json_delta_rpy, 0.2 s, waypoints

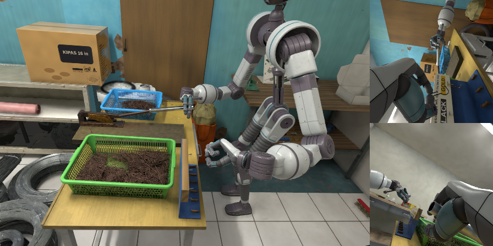R 499 125 145, 1 87 -50, 17 49 86, 24, tips 21 36 153, 30 80 154, 6 81 154. L 460 560 179, 80 -17 -57, -6 93 -36, 0, tips 24 -46 133, 28 -70 135, 9 -55 82. Base. Camera 634 1310 816, -8 -85 -53, -100 5 8

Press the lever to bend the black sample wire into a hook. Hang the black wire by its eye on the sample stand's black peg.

{"right": {"position": {"x": 0.2, "y": 0.0, "z": 0.2}, "grip": 0.21, "thumb": {"thumb_x": 0.2, "thumb_y": -0.3, "thumb_z": 0.0}, "index": {"index_x": 0.0, "index_y": 0.1, "index_z": 0.0}, "middle": {"middle_x": 0.0, "middle_y": 0.2, "middle_z": 0.1}}, "left": {"position": {"x": 18.2, "y": 3.2, "z": -16.3}, "rotation": {"roll": 5.7, "pitch": -6.1, "yaw": -4.0}, "thumb": {"thumb_x": 0.3, "thumb_y": -2.4, "thumb_z": -0.9}, "index": {"index_x": 0.5, "index_y": 2.3, "index_z": -1.4}, "middle": {"middle_x": 0.0, "middle_y": 0.4, "middle_z": 0.6}}, "base": {"forward": 0.0, "left": 0.1, "turn_left": 0.0}}
